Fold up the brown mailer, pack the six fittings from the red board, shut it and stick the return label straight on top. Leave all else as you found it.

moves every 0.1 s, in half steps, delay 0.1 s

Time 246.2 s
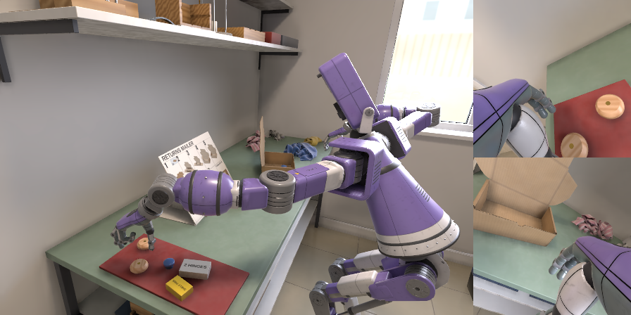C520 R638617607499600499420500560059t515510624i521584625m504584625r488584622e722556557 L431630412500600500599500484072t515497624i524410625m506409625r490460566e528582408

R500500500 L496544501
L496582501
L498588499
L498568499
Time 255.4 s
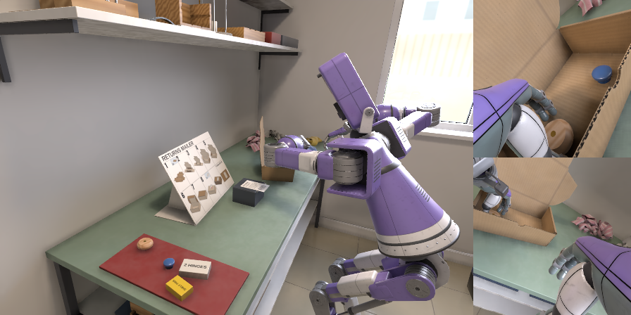C520 R638617607499600499420500560059t515510624i521584625m504584625r488584622e722556557 L566642592500600501577500437061t515491624i524415626m506416625r490460565e542590513

L492404467t500505500m500494500e475444482
L482436437e457466461
L475464409498498500500e444484444
L469482394498496500500e439490431
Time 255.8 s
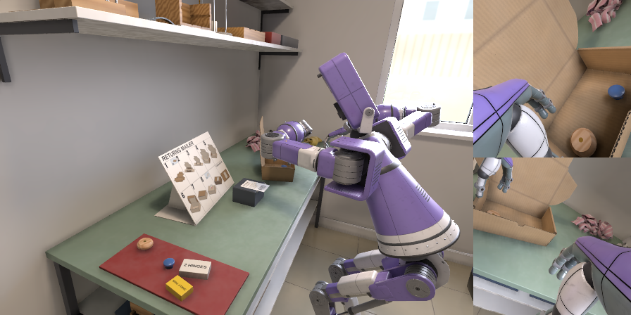C520 R638617607499600499420500560059t515510624i521584625m504584625r488584622e722556557 L563625582500600501578501437072t515496624i524410626m506410625r490460566e533582505

L469488394498496500500e444474426
L466490393498496500500e446470417
L461494394498496499500e451484411
L447500404498494499500e453502405
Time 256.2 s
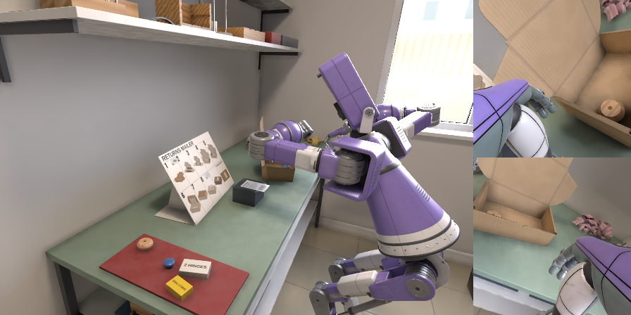C520 R638617607499600499420500560059t515510624i521584625m504584625r488584622e722556557 L557622560499600501580501440072t515496624i524410626m506410625r490460566e522577488

L434504412e459502395
L427506417498496499500
L421506419498496499500
L420506419498496500500
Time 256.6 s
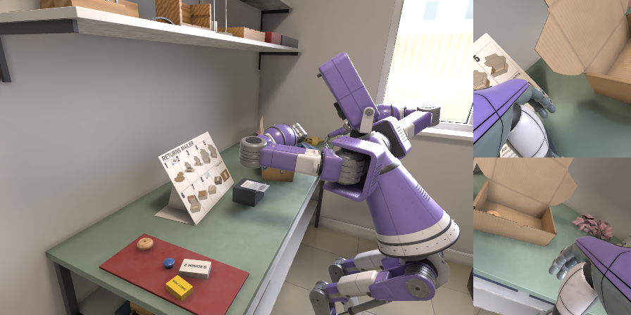C520 R638617607499600499420500560059t515510624i521584625m504584625r488584622e722556557 L542623541500600501582500442072t515496624i524410626m506410625r490460566e514579464

L422506421500496500500
L421506419500496500500
L422506421498496500500
L422504421498496500500
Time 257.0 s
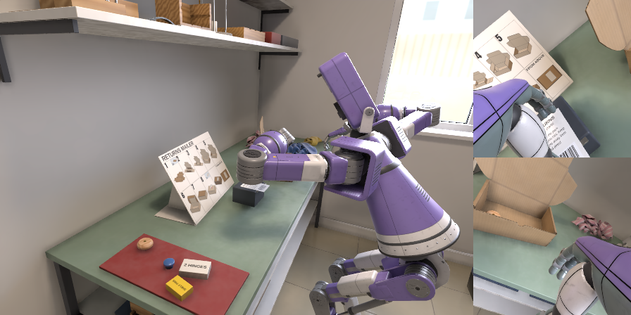C520 R638617607499600499420500560059t515510624i521584625m504584625r488584622e722556557 L525624524500600501583500444072t515496624i524410626m506410625r490460566e515581437

L424504422500496500500
L422506421500496500500
L422506421500496500500
L422504421500496500500
